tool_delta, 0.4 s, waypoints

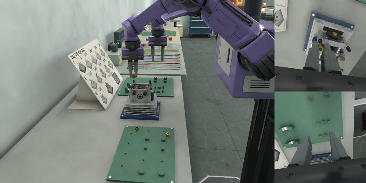R 102 322 1215, 0 100 1, 99 0 -14, 40. L -27 335 995, 0 100 0, 100 0 -4, 12. Base. Camera 496, -1 39 92, 100 3 0

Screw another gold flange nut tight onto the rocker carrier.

R499500500 L501500504500501498495 B500500500
